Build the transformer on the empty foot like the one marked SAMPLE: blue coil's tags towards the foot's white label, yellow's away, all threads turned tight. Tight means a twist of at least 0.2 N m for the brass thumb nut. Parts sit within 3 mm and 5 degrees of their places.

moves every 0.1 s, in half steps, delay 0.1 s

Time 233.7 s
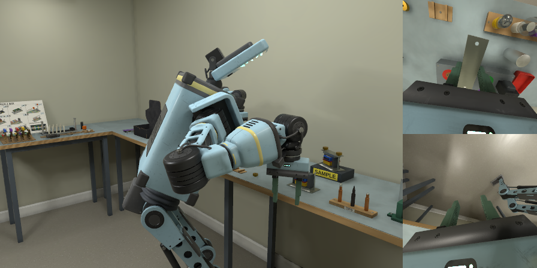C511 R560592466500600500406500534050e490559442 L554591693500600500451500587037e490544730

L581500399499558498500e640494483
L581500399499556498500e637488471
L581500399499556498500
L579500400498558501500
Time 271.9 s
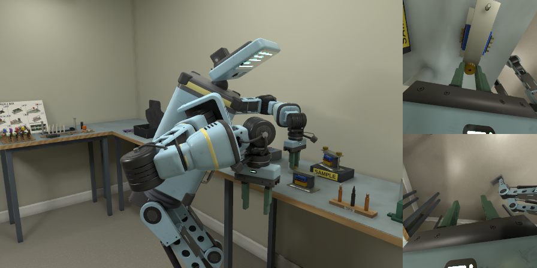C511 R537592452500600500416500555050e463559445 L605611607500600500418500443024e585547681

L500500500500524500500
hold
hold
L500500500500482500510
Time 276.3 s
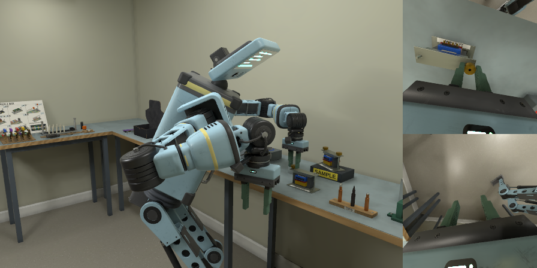C511 R537592452500600500416500555050e463559445 L605611607500600500455500589024e584552682

L500500500500614500500
L500500500500614500500
L500500500500614500500e500494500
L500500500500612500500
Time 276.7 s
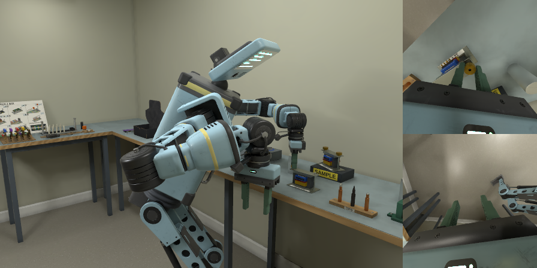C511 R537592452500600500416500555050e463560445 L605611607500600500527500596024e585551682

L500500500500614500500
L500500500498614501500e500494500
L500500500498614501500
L500500500500614500500
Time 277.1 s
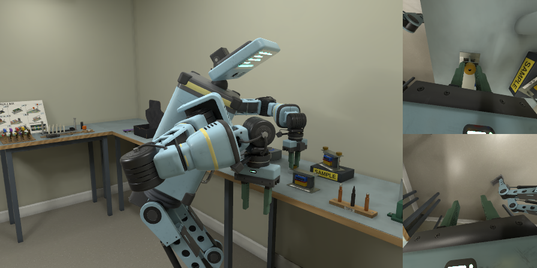C511 R537592452500600500416500555050e463559445 L605611607500600500590500543024e585549682

L499500498500614500500e500496500
L499500498500614500500
L499500498500614500500
L499500498501614502500e502494499
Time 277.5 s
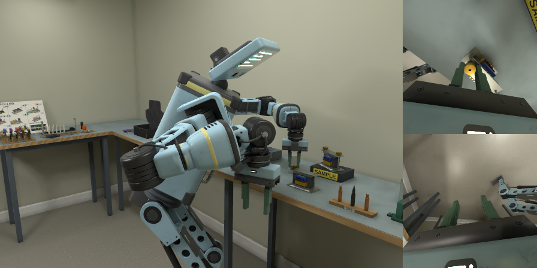C511 R537592452500600500416500555050e463559445 L605611607501600500592499460024e585549682

L500500500501614502500
L500500500500614500500
L500500500500614500500e500494500
L499500498501614502500
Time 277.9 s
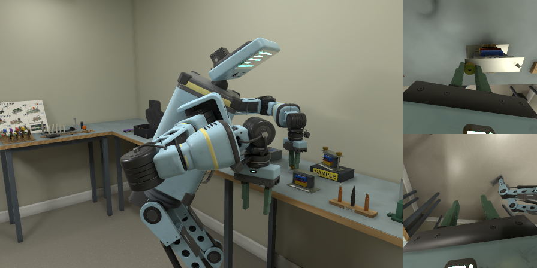C511 R537592452500600500416500555050e463559445 L605611607500600500530500405024e585548682

L499500498501614502500
L500500500500614500500e500496500
L500500500500614500500
L500500500500614500500
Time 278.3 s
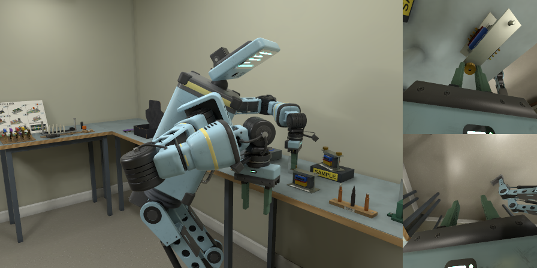C511 R537592452500600500416500555050e463559445 L605611607500600500439500420024e585547681

L500500500500606500500e500494500
L500500500500566500500
L500500500500524500500
hold
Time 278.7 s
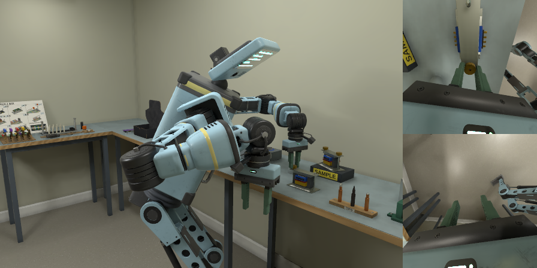C511 R537592452500600500416500555050e463559445 L605611607500600500408500460024e585546681

hold
L500500500500500500540
L500500500500500500540
L500500500500500500540
L500500500500500500540
L500500500500500500540
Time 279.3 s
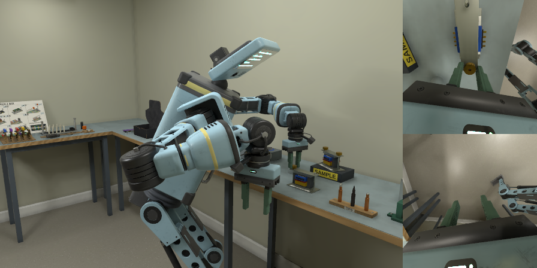C511 R537592452500600500416500555050e463559445 L605611607500600500408500461037e585546681

L500500500500498500540
L500500500500498500540
L500500500500500500537
hold
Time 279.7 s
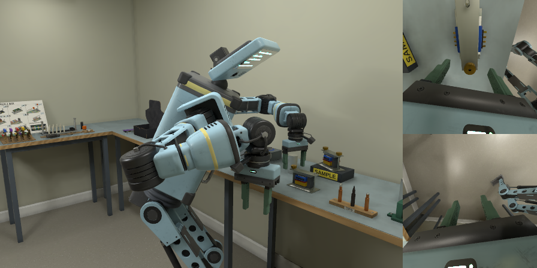C511 R537592452500600500416500555050e463559445 L605611607500600500408500460095e585546681

hold
L500496500
L500476500
L501452502500494500500
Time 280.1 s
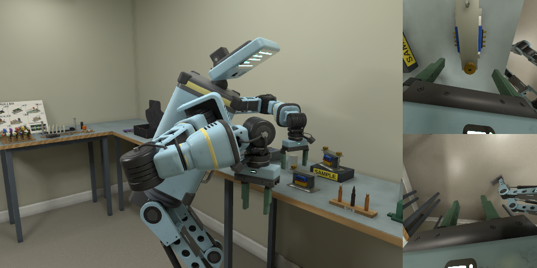C511 R537592452500600500416500555050e463559445 L605610607500600500408500460110e585546681

L505430518500472500500
L511420535500448500500
L514440554500428500500e476468539
L516468562500418500500e472478543
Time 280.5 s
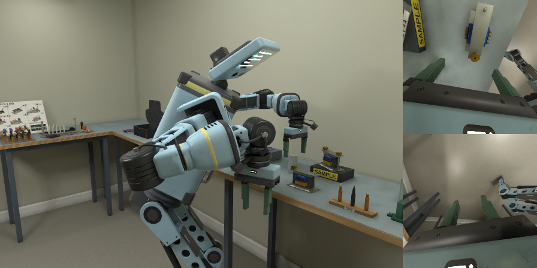C511 R537592452500600500416500555050e463559445 L606595612500600500423500437110e583540685

L516486562501416502500e472492541
L519490558500416500500e474496535
L518496556500416500500e472498536
L516498557500414500500e473500534
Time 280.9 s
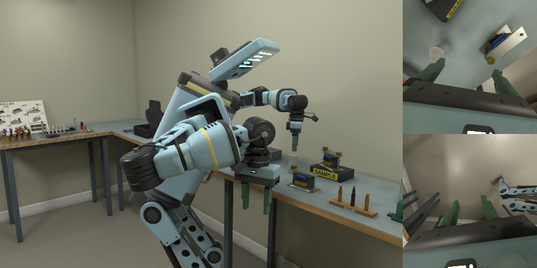C511 R537592452500600500416500555050e463559445 L610592625500600500476500403110e577537694

L516500557500414500500e474502531
L516500557500416500500e474502528
L516498557500416500500e475500525
L516500557501416502500e475502525
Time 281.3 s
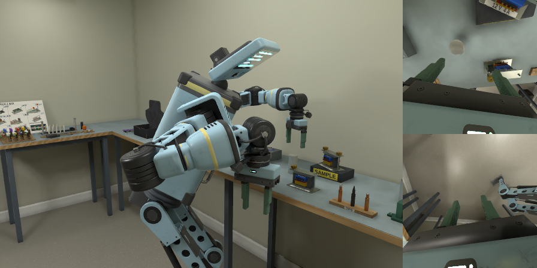C511 R537592452500600500416500555050e463559445 L614592640500600499546499411110e569537703

L516500557501414502500e476498523
L516500557502414499500
L518500556502416499500
L515502556500416500500
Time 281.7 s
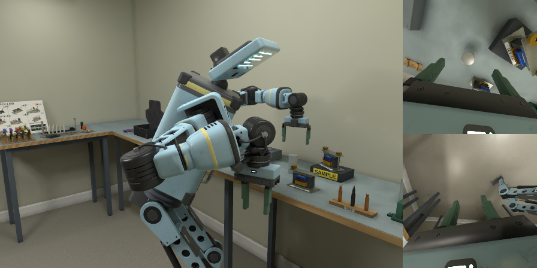C511 R537592452500600500416500555050e463559445 L618592651500600500587500450110e565537707

L518500556500414500500
L516500557500414500500e481500515
L516500557502416499500e484494512
L516500557502416499500
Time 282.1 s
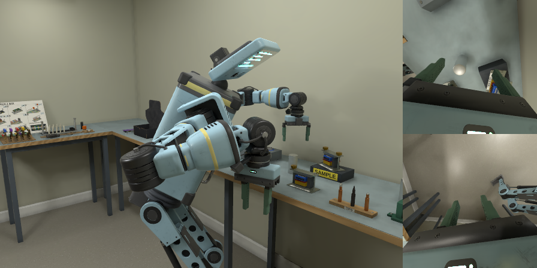C511 R537592452500600500416500555050e463559445 L622592665500600500598500520110e560538711

L518500556500416500500
L516506557501416502500
L515504556500416500500
L515508556500414500500e492502507
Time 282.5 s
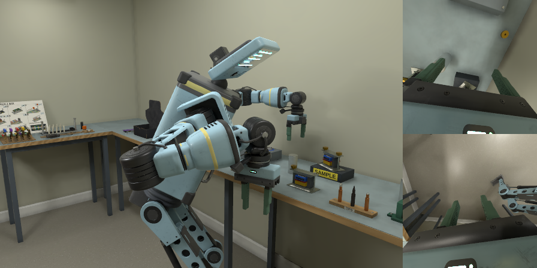C511 R537592452500600500416500555050e463559445 L625592677500600500567500574110e557539713

L515514556500414500500e496500505
L516524557502416499500e493502504
L518542561502418499500
L519564563500424500500
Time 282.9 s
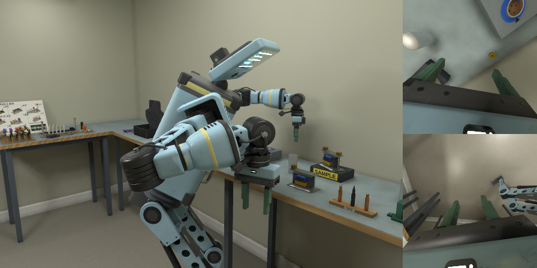C511 R537591452500600500416500555050e463559445 L629596688500600500517500599110e556540714

L512580546500448500500
L507570526502476499500
L501552511502492499500
L502532503
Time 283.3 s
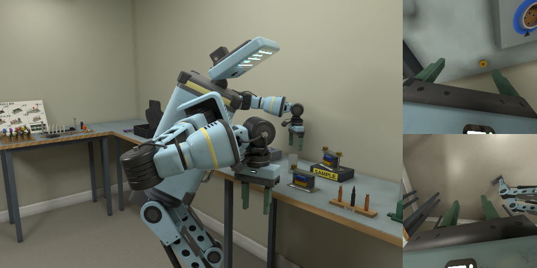C511 R537592452500600500416500555050e463559445 L631613697500600500484500599110e557545713

L500518500
L499510498
L500504500
hold
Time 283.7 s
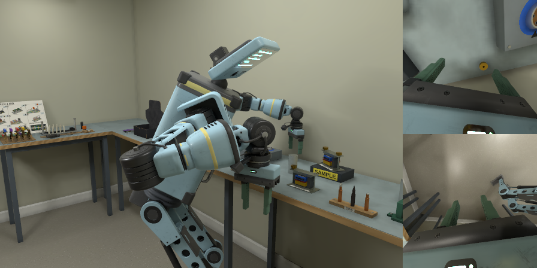C511 R537592452500600500416500555050e463559445 L631615697500600500484500599110e557546713

hold
L507514508
L512528514
L513536515
L511534512
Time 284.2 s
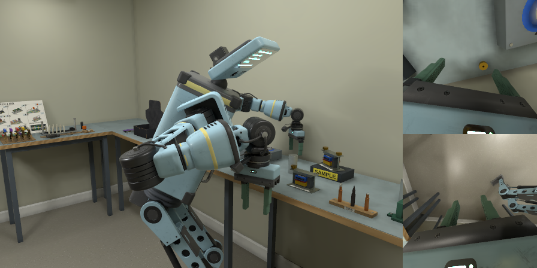C511 R537592452500600500416500555050e463559445 L633619699500600500484500599110e559548712

L507534508
L504534503e512506493
L501532502
L501528502
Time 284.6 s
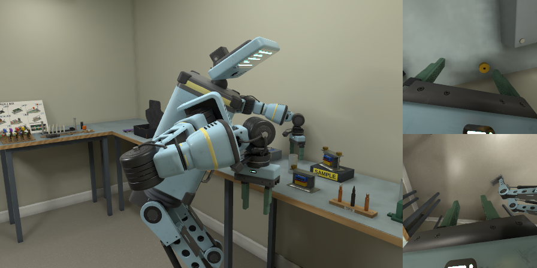C511 R537592452500600500416500555050e463559445 L634626700500600500484500599110e561550711

L500516500
hold
L500500500
hold
L500500500500500500460
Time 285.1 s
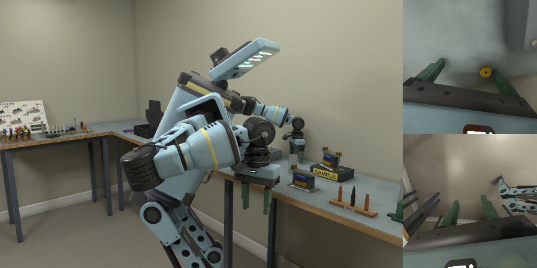C511 R537592452500600500416500555050e463559445 L634630700500600500484500599110e561551710

L500500500500500500460
L500500500500500500460
L500500500500500500460
L500500500500500500460
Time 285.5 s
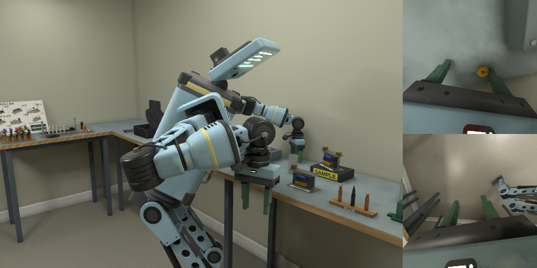C511 R537592452500600500416500555050e463559445 L634630700500600500484500599071e561551710

L500500500500500500460
L500500500500500500460
L500500500500500500465
hold
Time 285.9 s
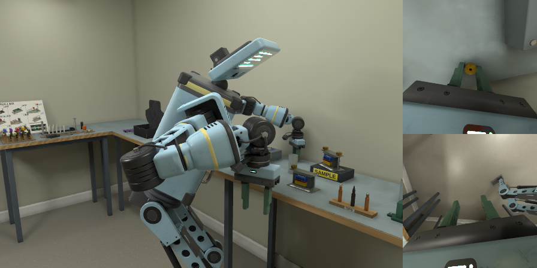C511 R537592452500600500416500555050e463559445 L634630700500600500484500599024e561551710

hold
L499496498
L499478498
L499452498
L495418496
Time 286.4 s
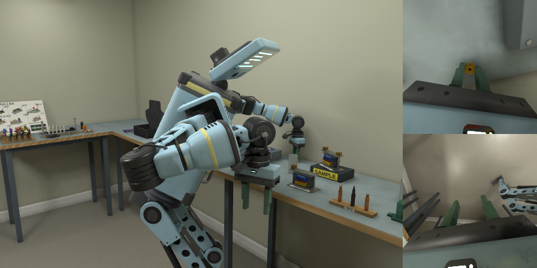C511 R537592452500600500416500555050e463559445 L634627700500600500484500599024e561551710

L491390491498498501500
L488378479498492501500e484456512
L487382461500482500500
L487406427501470502500
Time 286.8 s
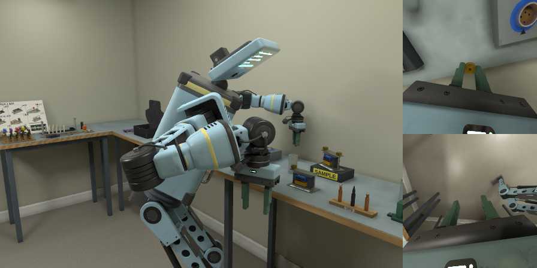C511 R537592452500600500416500555050e463559445 L632603697501600500479500598024e557543713

L486436398499460503500
L489464378500452500500e528478477
Re500500500 L491482370500448500500
L490494368498448501500
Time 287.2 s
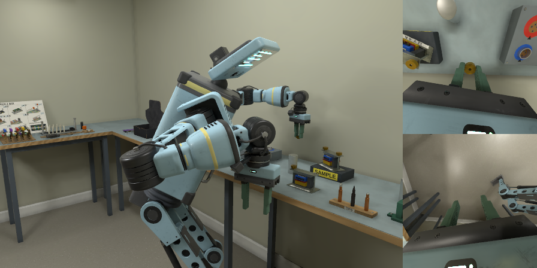C511 R537591452500600500416500555050e463559445 L629590674501600501450500587024e560538711

L488502369498448501500e549492456
L493496369499448498500e554480445
L492500367500448500500e556482436
L490500368500448500500
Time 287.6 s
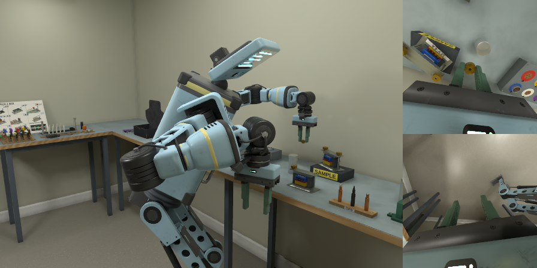C511 R537592452500600500416500555050e463559445 L627590641500600501418500558024e573534697

L490502368500446500500
L491500370497448499500
L491502370497450499500e548488409
L491510370500456500500e542488403
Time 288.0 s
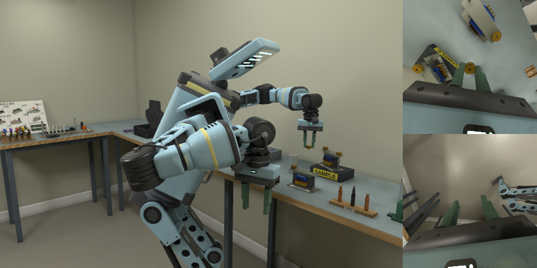C511 R537592452500600500416500555050e463559445 L625590616500600500404500527024e582533684

L491520374500466500500
L493536401500478500500
L495548430499490498500
L497542463
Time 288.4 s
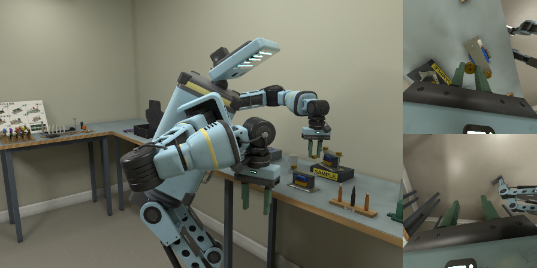C511 R537592452500600500416500555050e463559445 L622598591500600501400500505024e591535661

L499530487
L501518497
L500512500
hold
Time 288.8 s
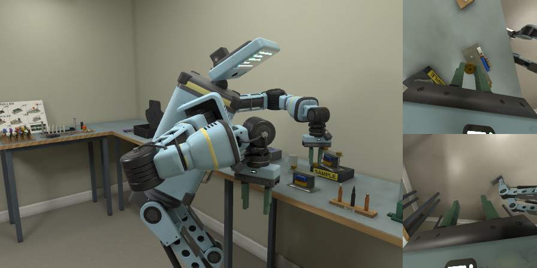C511 R537592452500600500416500555050e463559445 L622602589500600500400500505024e592537659

L500502500
hold
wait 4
L500500496
L499500489
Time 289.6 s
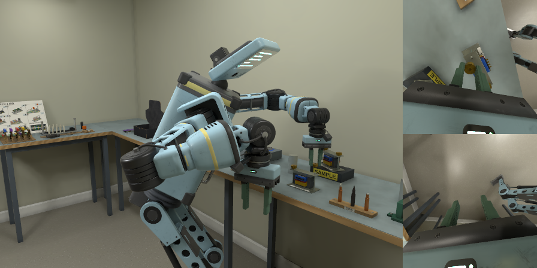C511 R537592452500600500416500555050e463559445 L622603589500600500400500505024e592538659

L497504486
L498506488
L499510494
L499514498
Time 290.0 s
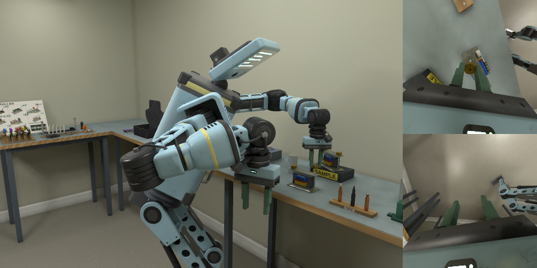C511 R537592452500600500416500555050e463559445 L622604586500600500400500505024e592539657

L500516500
L500516500e501500497
L500514500
L500514500
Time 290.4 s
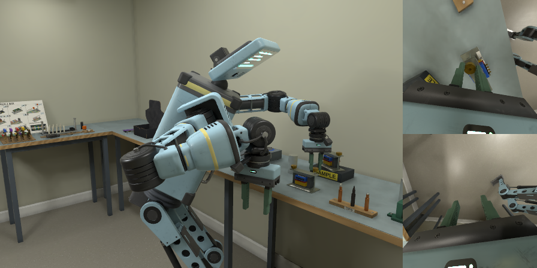C511 R537592452500600500416500555050e463560445 L622608586500600500400500505024e592540656

L500516500
L498516501
hold
hold
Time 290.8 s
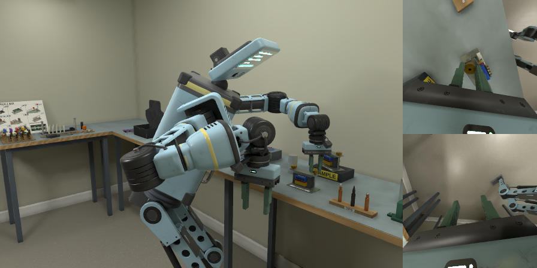C511 R537592452500600500416500555050e463559445 L622609586501600500400501505024e593541656

L499506503501526502500
L499506503501558502500
L501506502500586500500
L501506502501604502500e500504500
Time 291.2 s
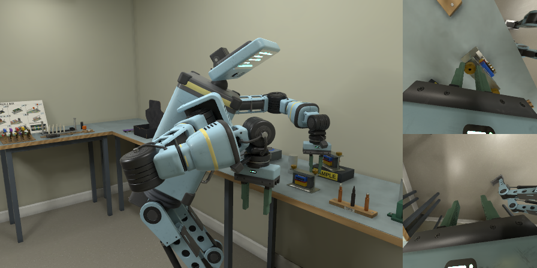C511 R537592452500600500416500555050e463559445 L622609586500600500409501542024e593542656

L501506502501610502500
L500504500500612500500
L500504500500614500500e500502500
L500504500500614500500
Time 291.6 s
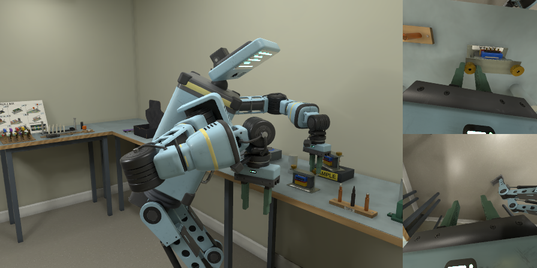C511 R537592452500600500416500555050e463560445 L622609586500600500459500591024e593543657

L500504500500612500500
L500504500500612500500e500504500
L500504500500614500500
L500504500500614500500
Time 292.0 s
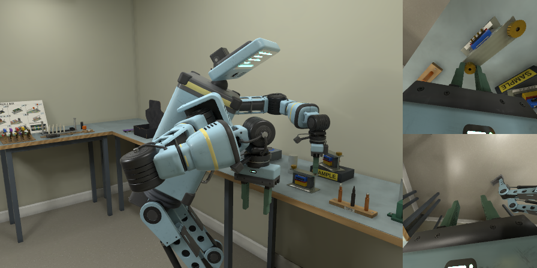C511 R537592452500600500416500555050e463559445 L622609586500600500550500587024e593543656

L500504500500614500500e500502500
L500504500500614500500
L500504500500612500500
L500504500500612500500e500502500
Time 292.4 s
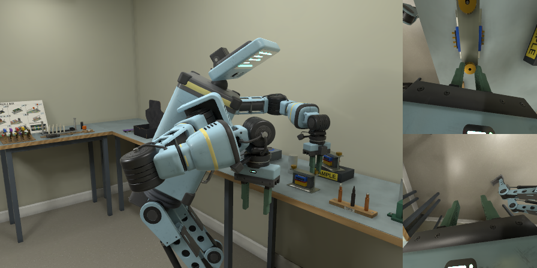C511 R537592452500600500416500555050e463559445 L622610586500600500595500531024e593543656

L498504501500614500500
L498504501500614500500
L498504501500614500500e500502500
L498504501500612500500
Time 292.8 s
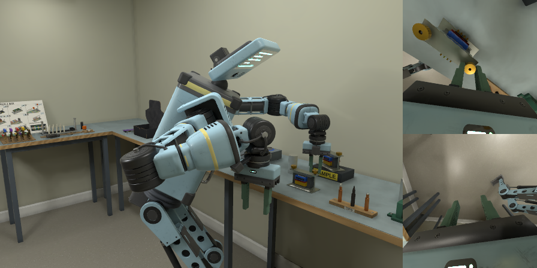C511 R537592452500600500416500555050e463559445 L622610586500600500587500450024e593544657

L498504501500612500500
L498504501500614500500e500502500
L498504501500614500500
L498504501500612500500
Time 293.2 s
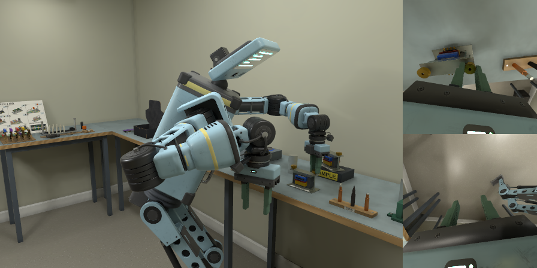C511 R537592452500600500416500555050e463559445 L622610586500600500520500402024e593544657

L498504501500612500500e501502502
L498504501500614500500
L498504501500614500500
L499504503501604502500e498502501
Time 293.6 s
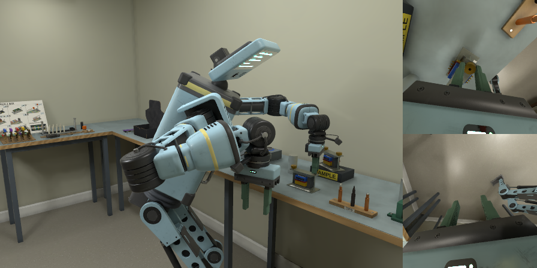C511 R537592452500600500416500555050e463560445 L622610586500600500441500419024e593545657

L498504501501566502500
L498504501500524500500
hold
hold
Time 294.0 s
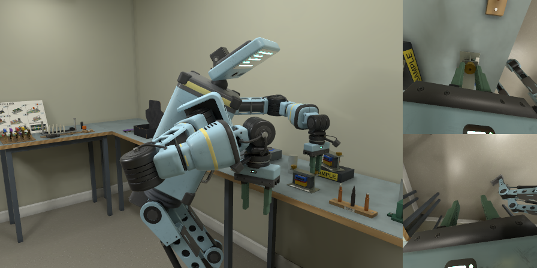C511 R537592452500600500416500555050e463559445 L622610586500600500414500448024e592545657

L500500500
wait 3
L498502501500482500510
L498504501500458500509
L500502500500426500500
L500500500500400500500e500496500
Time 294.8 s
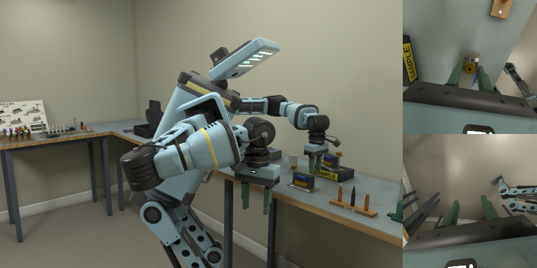C511 R537592452500600500416500555050e463559445 L622610586500600500428500431033e592546657

L500500500500388500500
L500498500500384500500
L502498499500384500500e501496497
L500500500500384500500
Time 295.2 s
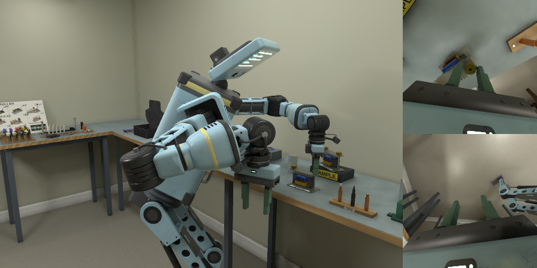C511 R537592452500600500416500555050e463559445 L622610586500600500492500400033e592546657

L500500500500384500500
L500500500500386500500e500496500
L500500500500386500500
L500500500500384500500
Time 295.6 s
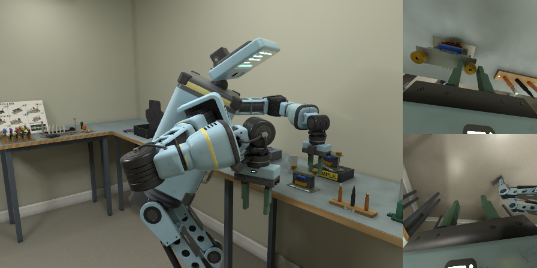C511 R537592452500600500416500555050e463559445 L622610586500600500571500429033e593545657

L500500500500384500500e501496497
L500500500500386500500
L500500500500386500500
L500502500500384500500e499496498
